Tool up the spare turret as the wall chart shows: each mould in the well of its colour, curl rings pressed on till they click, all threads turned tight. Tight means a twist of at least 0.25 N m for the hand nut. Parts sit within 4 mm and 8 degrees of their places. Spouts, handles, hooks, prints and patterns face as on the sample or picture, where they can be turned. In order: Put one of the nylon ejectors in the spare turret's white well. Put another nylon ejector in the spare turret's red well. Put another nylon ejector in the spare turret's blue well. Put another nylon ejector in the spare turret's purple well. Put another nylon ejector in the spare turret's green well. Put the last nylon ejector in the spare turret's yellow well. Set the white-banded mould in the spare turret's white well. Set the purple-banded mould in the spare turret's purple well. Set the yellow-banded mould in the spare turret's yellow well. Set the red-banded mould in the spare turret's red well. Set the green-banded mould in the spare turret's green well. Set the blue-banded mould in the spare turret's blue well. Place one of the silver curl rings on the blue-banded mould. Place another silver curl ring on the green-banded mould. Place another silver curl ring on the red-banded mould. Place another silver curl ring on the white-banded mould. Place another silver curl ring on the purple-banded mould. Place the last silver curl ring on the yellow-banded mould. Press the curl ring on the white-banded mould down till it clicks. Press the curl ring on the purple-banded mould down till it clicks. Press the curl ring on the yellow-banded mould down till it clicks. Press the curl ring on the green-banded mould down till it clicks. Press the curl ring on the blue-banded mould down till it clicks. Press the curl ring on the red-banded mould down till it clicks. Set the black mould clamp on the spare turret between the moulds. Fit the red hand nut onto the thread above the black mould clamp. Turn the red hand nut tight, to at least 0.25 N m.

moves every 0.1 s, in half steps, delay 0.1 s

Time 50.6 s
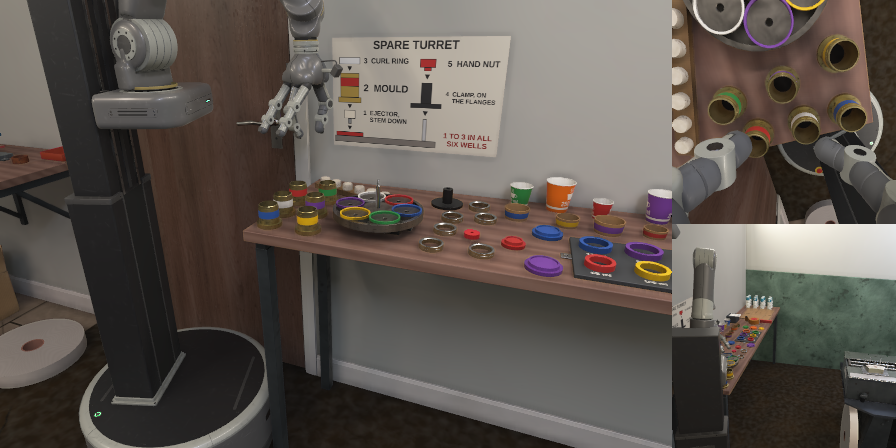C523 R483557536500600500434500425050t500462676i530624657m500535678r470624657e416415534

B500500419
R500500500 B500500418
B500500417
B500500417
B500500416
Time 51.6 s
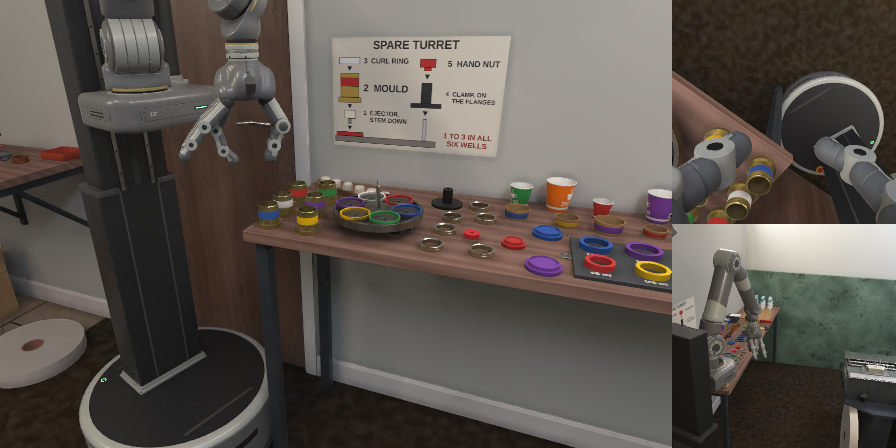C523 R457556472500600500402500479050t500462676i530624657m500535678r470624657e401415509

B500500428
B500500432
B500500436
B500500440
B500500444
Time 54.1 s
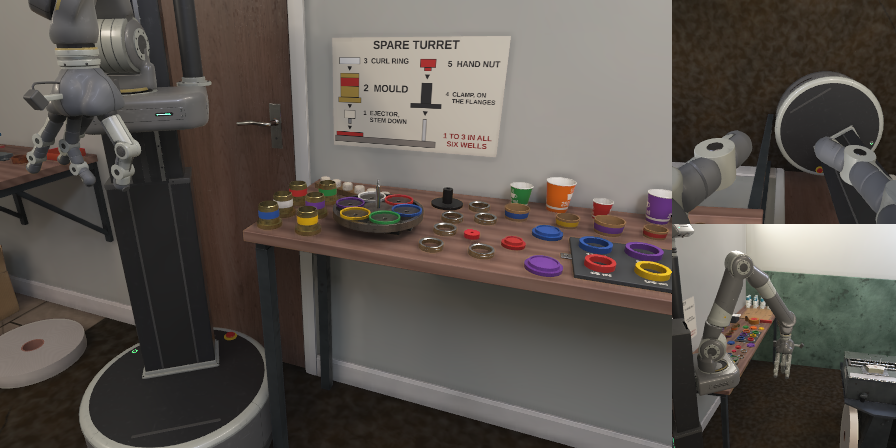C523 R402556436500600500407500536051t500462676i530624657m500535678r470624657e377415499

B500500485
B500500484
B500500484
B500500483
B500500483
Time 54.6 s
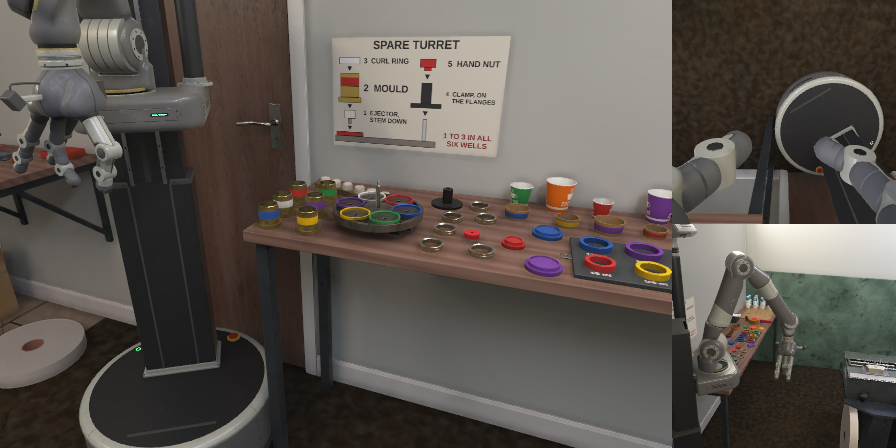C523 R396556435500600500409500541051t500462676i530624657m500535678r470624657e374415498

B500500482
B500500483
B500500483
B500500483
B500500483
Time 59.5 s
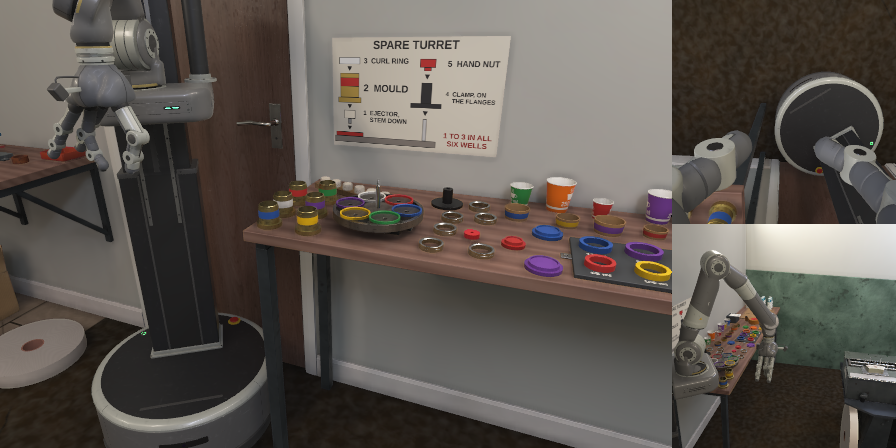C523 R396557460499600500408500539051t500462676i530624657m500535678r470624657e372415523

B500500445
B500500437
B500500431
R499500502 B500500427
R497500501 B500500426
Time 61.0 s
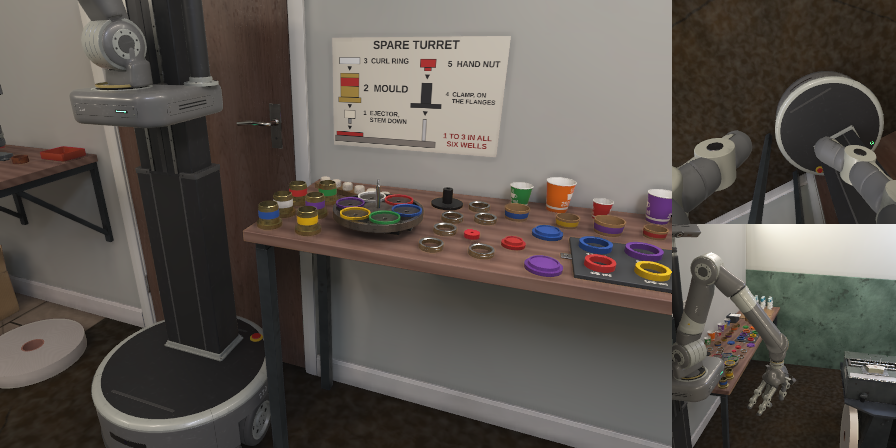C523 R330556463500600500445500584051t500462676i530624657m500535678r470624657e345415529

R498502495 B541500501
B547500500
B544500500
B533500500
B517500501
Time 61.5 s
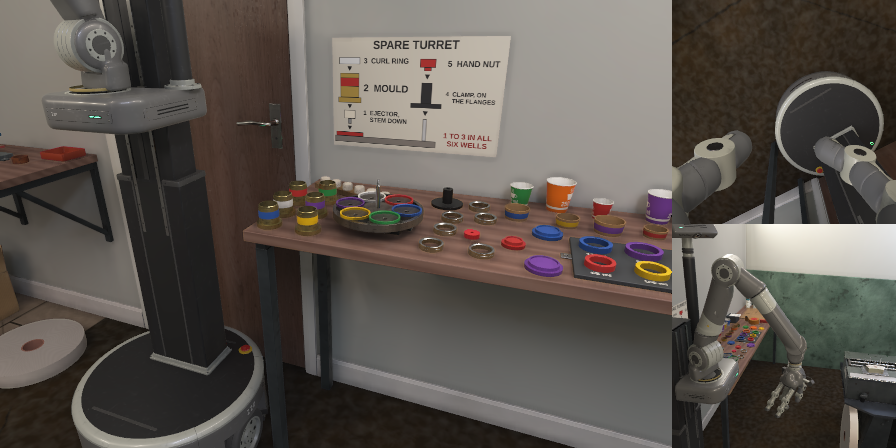C523 R323557443500600500445500584051t500462676i530624657m500535678r470624657e338415509

B505500502
B503500506
B507500511
B511500517
B515500523
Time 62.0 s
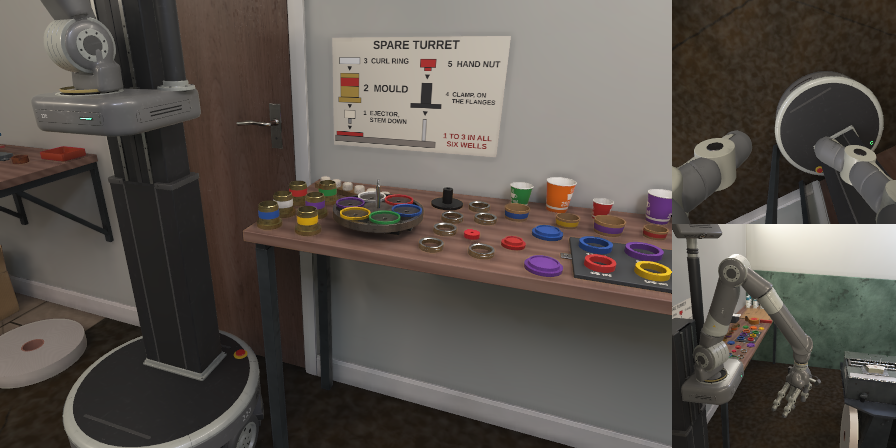C523 R323556438500600500444500583051t500462676i530625657m500535678r470625657e337415503

R502498501 B518500528
B522500533
B525501538
R501502498 B528501544
B531501547
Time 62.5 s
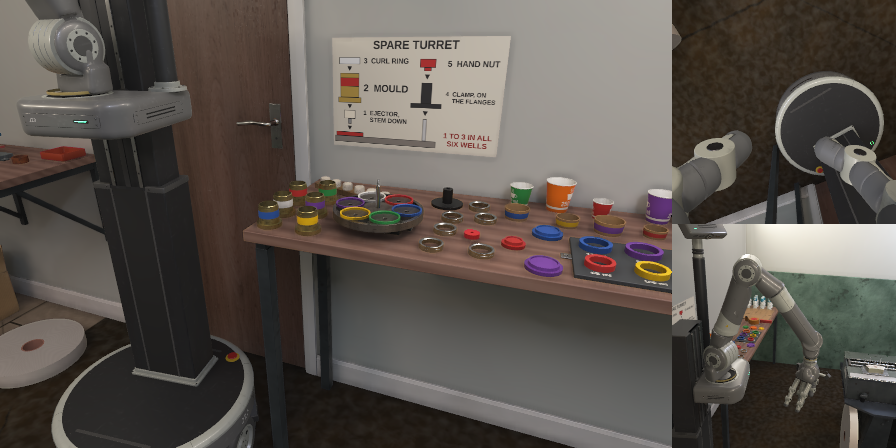C523 R332556424500600500435500576051t500462676i530624657m500535678r470625657e339415491

B534501551
B537502557
B540502561
B542502563
B544503567
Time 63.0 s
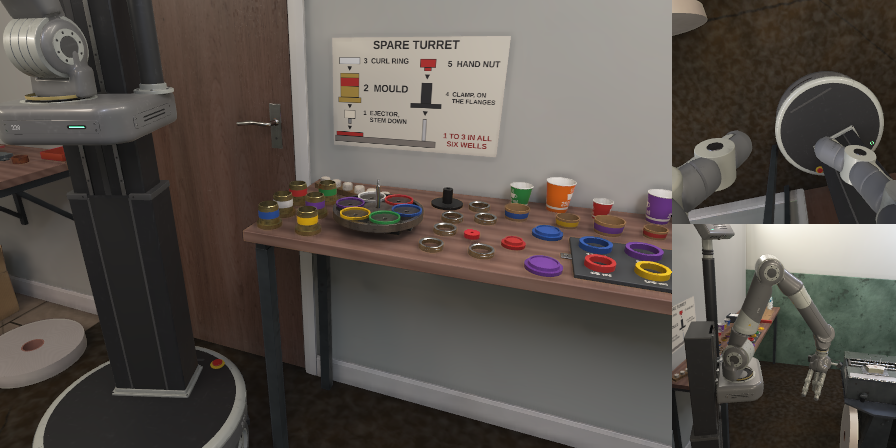C523 R353556402500600500421500561051t500462676i530624657m500535678r470625657e345415469

B547503571
B549503572
R503500499 B550504575
B552504579
B553504578
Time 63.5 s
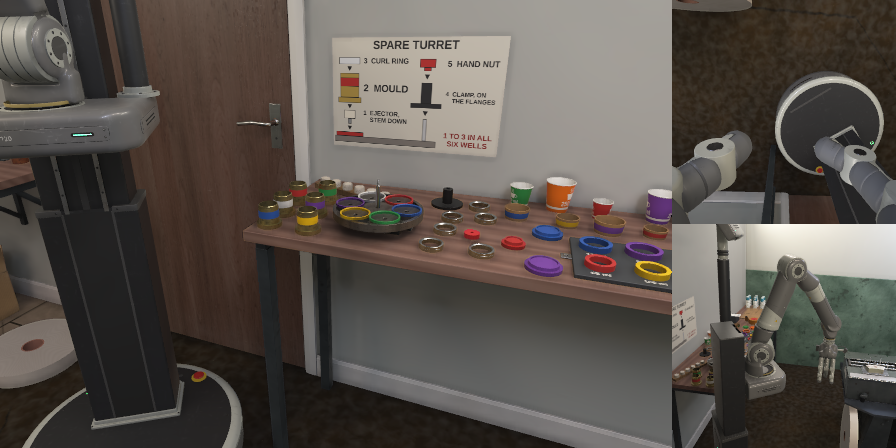C523 R386557380500600500407500537051t500462676i530624657m500535678r470625657e361415443

B554504580
B554505582
B555505583
B556505582
B557505582
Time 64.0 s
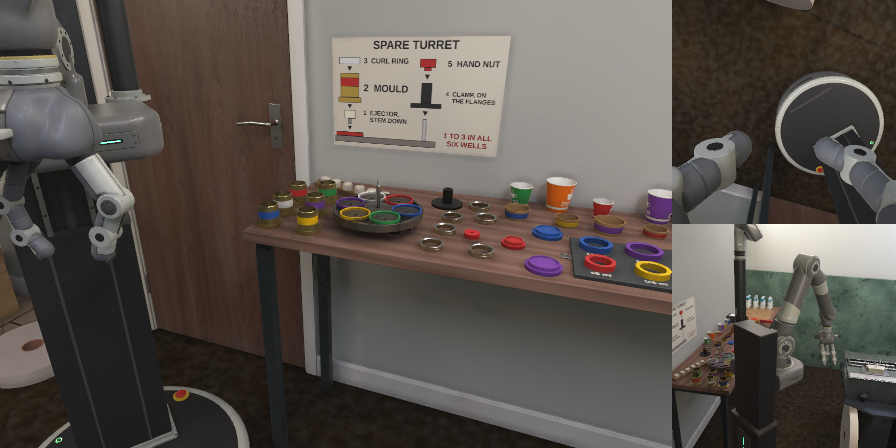C523 R431556368500600500400500506051t500462676i530624657m500535678r470625657e387415419

B556505583
B555505582
B555505581
B555505580
B553505578
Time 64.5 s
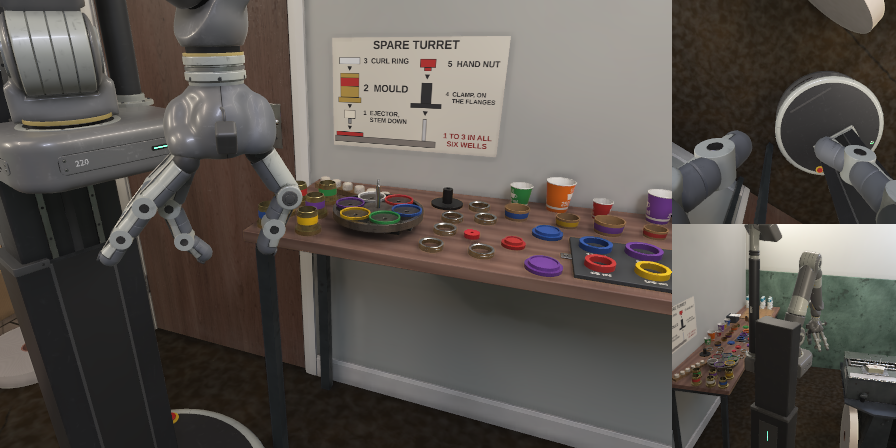C523 R478556370500600500404500473051t500462676i530624657m500535678r470625657e420415404

B552504576
B550504574
B549504573
B547504570
B545504566
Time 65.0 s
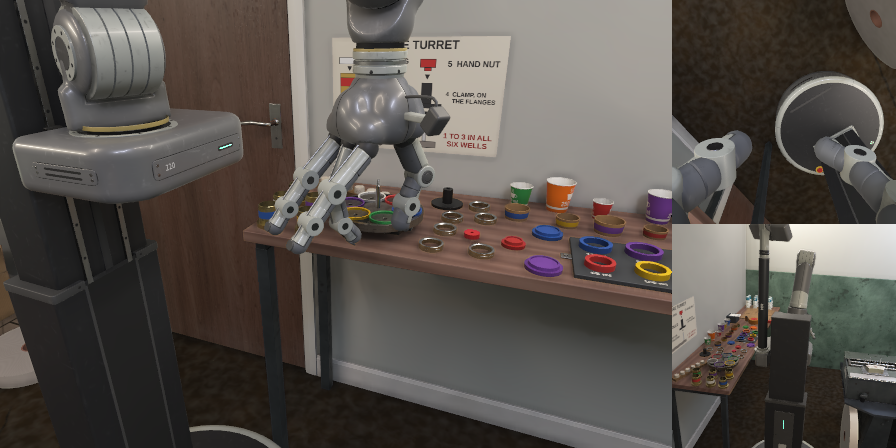C523 R519556385500600500416500446051t500462676i530624657m500535678r470625657e454415401

B542504563
B540503557
B538503552
B535503549
R498500499 B532502544
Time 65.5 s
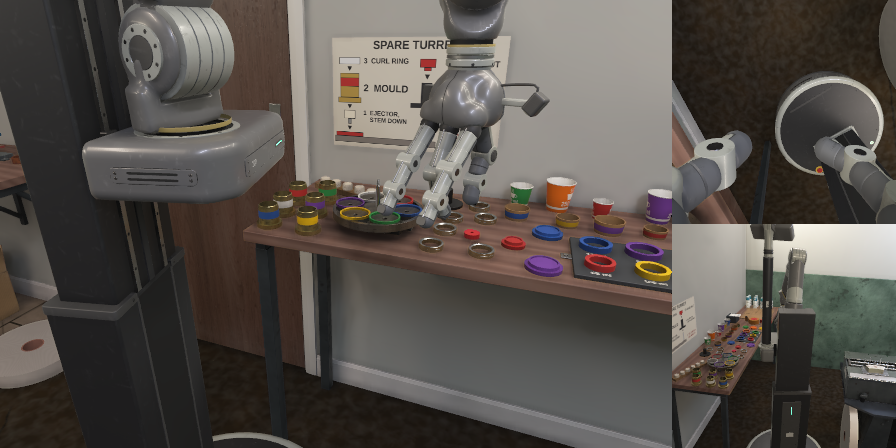C523 R548556407500600500432500427051t500462676i530625657m500535678r470625657e481415406

B529502537
B526502534
B522501529
B519501523
B516501520
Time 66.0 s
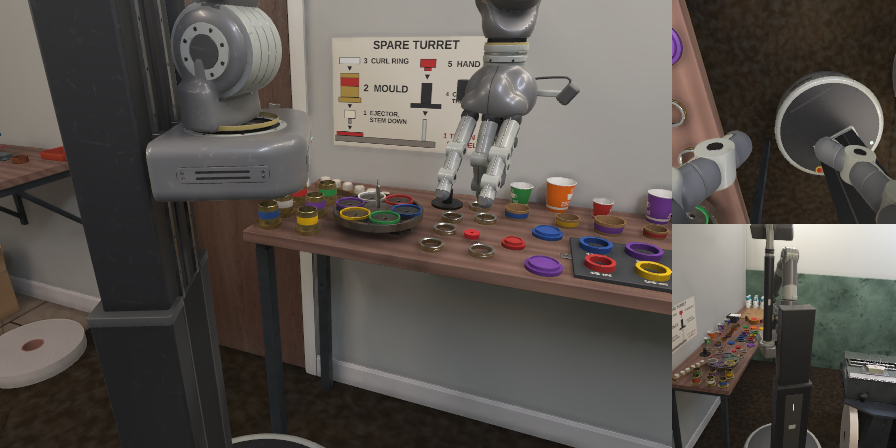C523 R564557426500600500445500416051t500462676i530624657m500535678r470625657e498415413

R501500498 B513501516
R501500498 B509501511
B505501507
hold
hold
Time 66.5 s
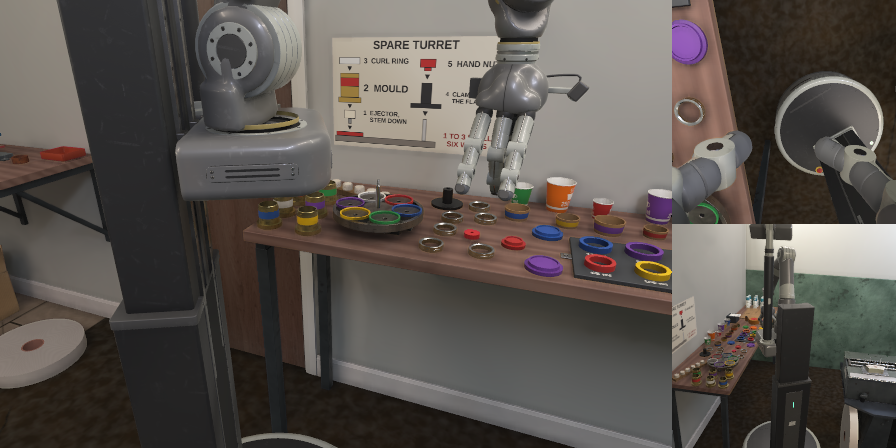C523 R570557432500600500450500413051t500462676i530624657m500535678r470625657e505415416

hold
hold
hold
hold
hold
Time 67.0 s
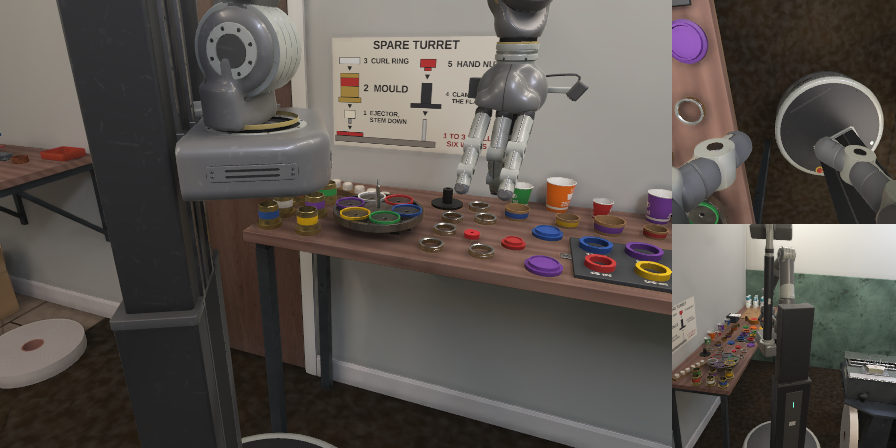C523 R570557432500600500450500413051t500462676i530624657m500535678r470625657e505415416

hold
R498500506500496500500 B500500500
R494500517500490500500
R486500544500476500500
R481500572500462500500
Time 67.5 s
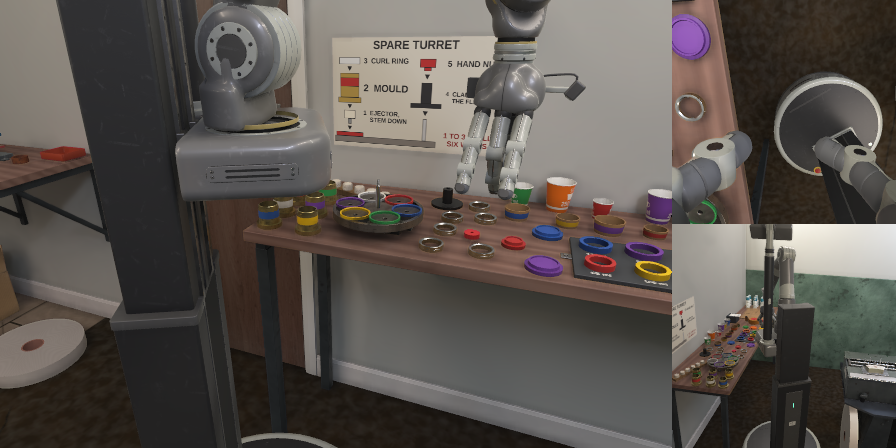C523 R569557434500600500453500412051t500462676i530624657m500535678r470625657e504415417

R474500597500450500500
R469500612500440500500
R467500618500436500500
R467500618500436500500
R467500618502436501500
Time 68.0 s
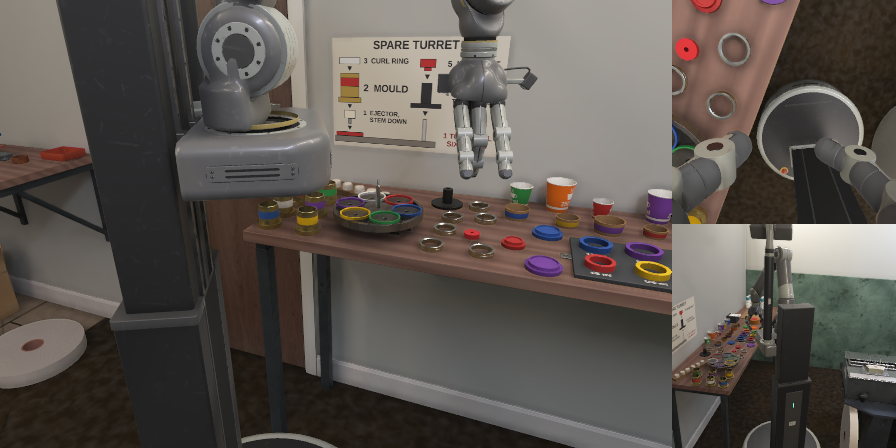C523 R562557461500600499501499400051t500462676i530625657m500535678r470625657e506415423

R467500618502436501500e534516525
R467500618502436501500
R467502618502436501500
R467512618502436501500
R467524618502436501500
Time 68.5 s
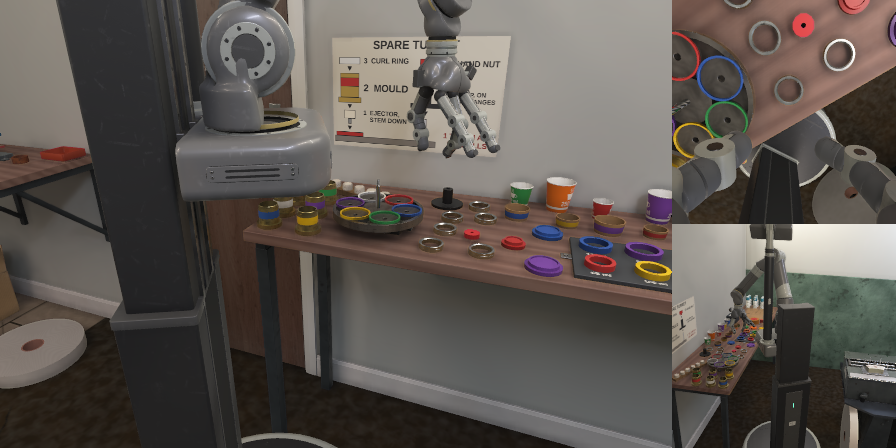C523 R553557493500600499559499420051t500462676i530625657m500535678r470625657e515420432

R469546618502438501500e565554568
R469566618502438501500e569570582
R467580618500436500500e558580593
R467584618503436499500e546586597
R465584617503438499500e533592597
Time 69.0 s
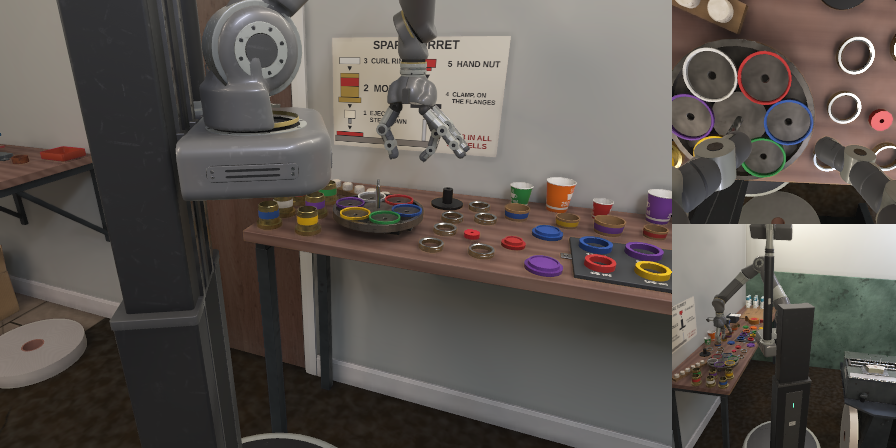C523 R544571526499600499595500469051t500462676i530625657m500535678r470625657e531436453

R468582614503438499500
R473576601503446499500
R479566582503456499500
R488542551503472499500
R496522524503486499500
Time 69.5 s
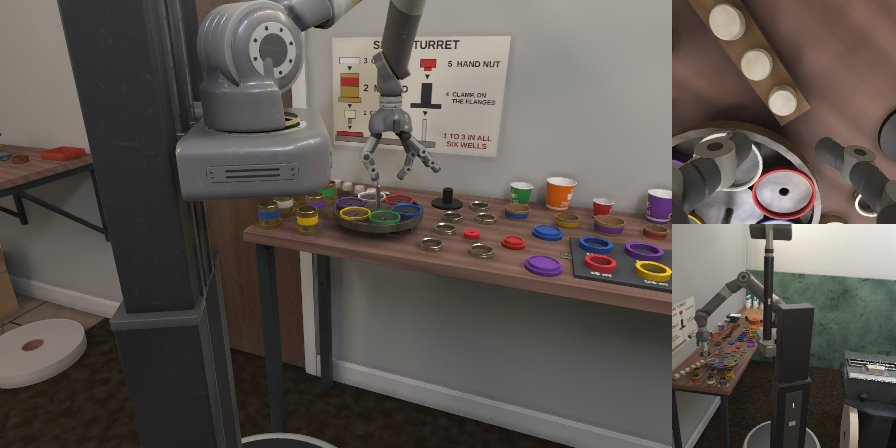C523 R535592555499600499597501523051t500462676i530625657m500536678r470625657e536461478

R500506506
hold
R503500499
hold
hold
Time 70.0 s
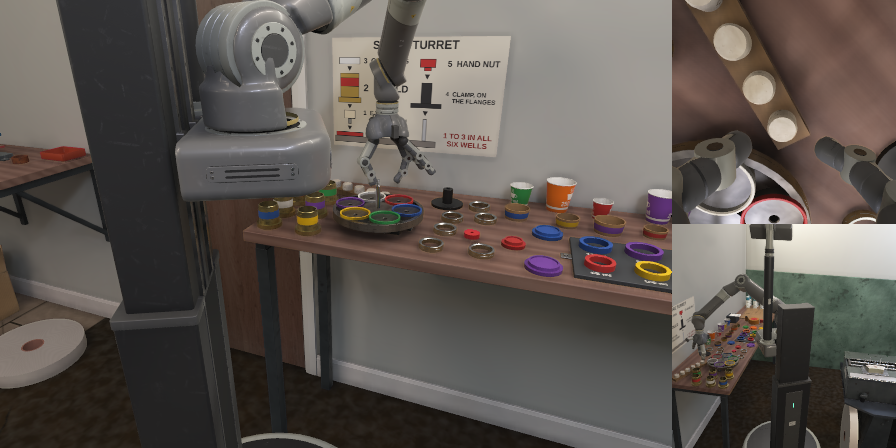C523 R534595558500600500596500529051t500462676i530625657m500536678r470625657e536465481

hold
hold
R500498500
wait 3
R501510498t500505500m500495500
R499524496
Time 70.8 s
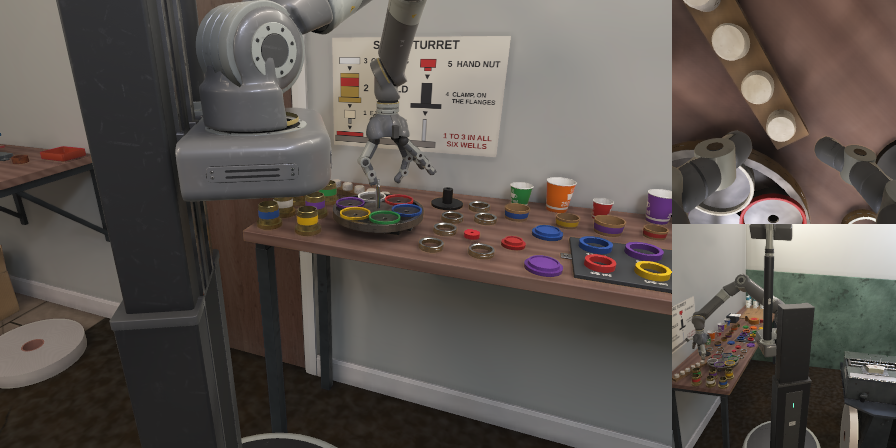C523 R534595558500600500596500529050t500462676i530625657m500535678r470625657e536464481

R499536496t500505500m500495500
R499538497t500505500m500495500
R500532500t500505500m500495500
R500522500t500505500m500495500
R501512498t500505500m500495500
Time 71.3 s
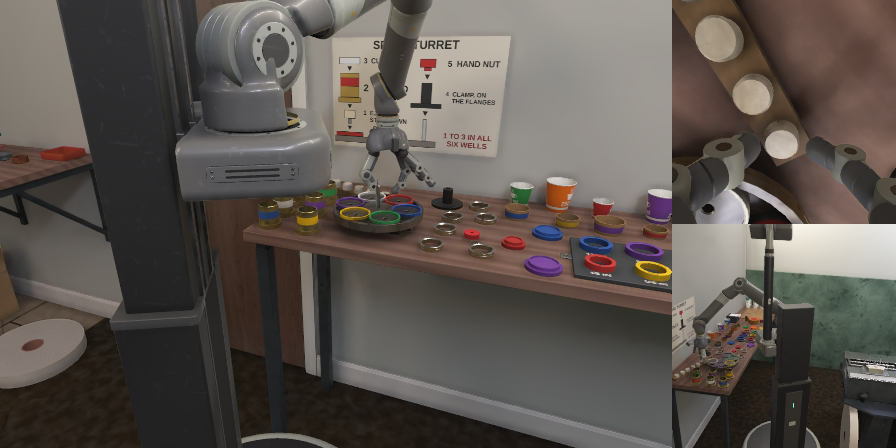C523 R534604558500600500596500529035t500469676i530625657m500527678r470625657e536469483

Rt500505500m500496500
Rt500505500m500496500
Rt500501500m500499500
R500498500t500505498i500497503m500491497r500497503
R500490500t500510496i500494505m500483494r500494505
R499478497t500514494i500493506m500478491r500493506
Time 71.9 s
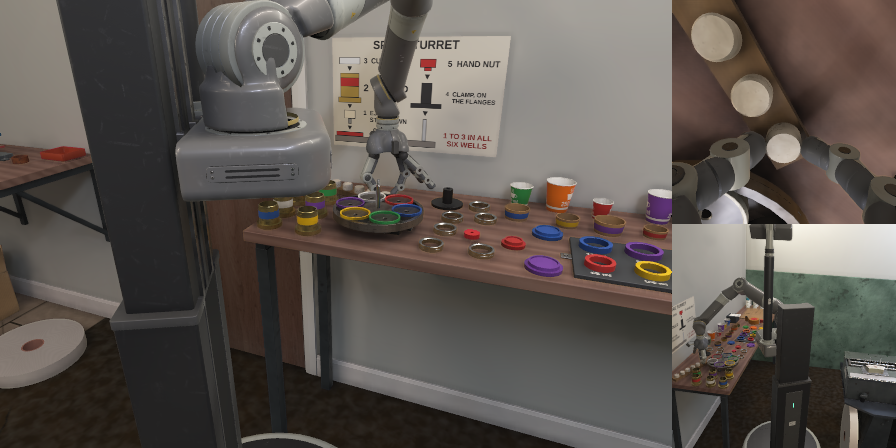C523 R534605558500600500596500529026t500474676i530623658m500523678r470623658e537470484

R498450495t500514495i500492506m500479492r500492506e503470480
R496428488i500492506m500478492r500492506
R484430467500502500500i500492506r500492506
R467448444i500492505r500492505
R459480430500504500500i500492505r500492505
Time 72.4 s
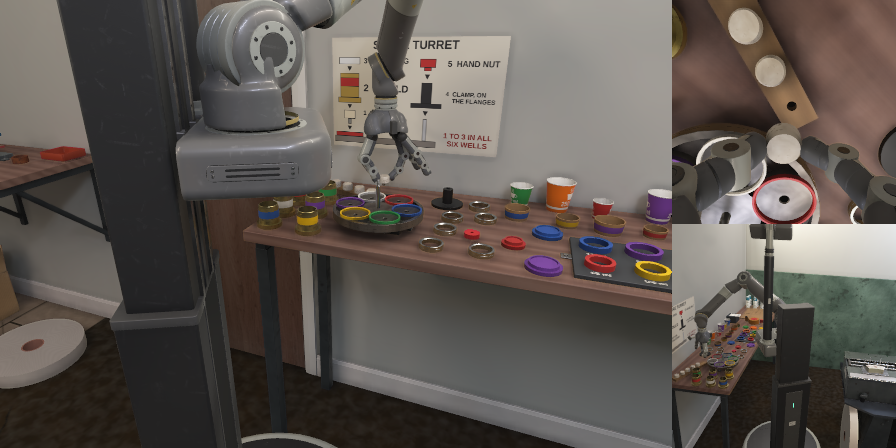C523 R532590552500600500596500528024t500475675i530611667m500522678r470611667e536459477

R460508428i500492505r500492505
R472522448499502502500i500492505r500492505
R485520471i500492504r500492504
R493512489
Ri500496502r500496502
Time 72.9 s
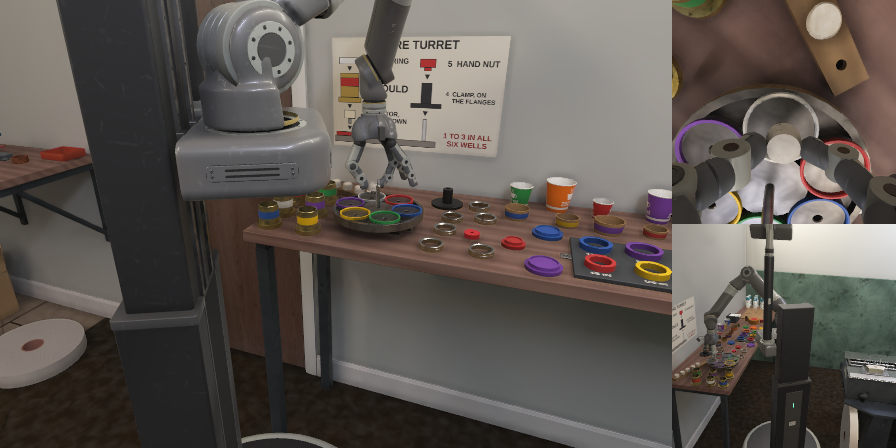C523 R524592539500600501597500526024t500475675i530599675m500522678r470599675e533451471

Ri500497501r500497501
hold
R500502500
R500506500
R498510499499502497500
R498514499
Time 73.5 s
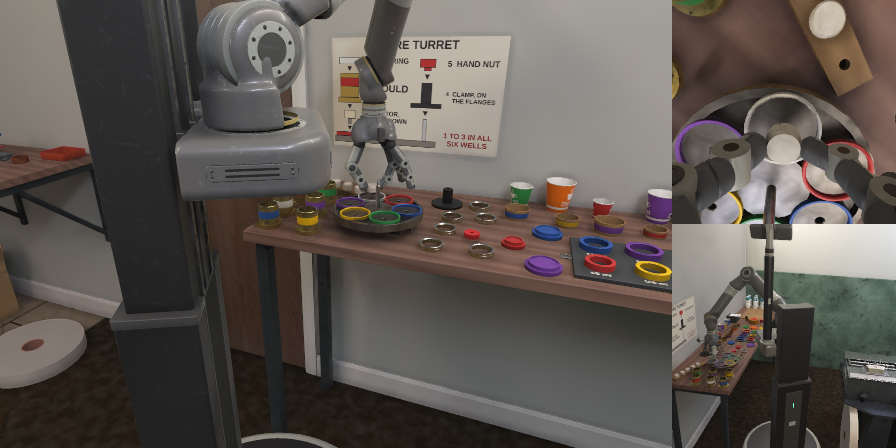C523 R524593539500600500597500526024t500475675i530595676m500522678r470595676e534451472

R500518500501500498500
R500518500
R500514500
R500508500
hold
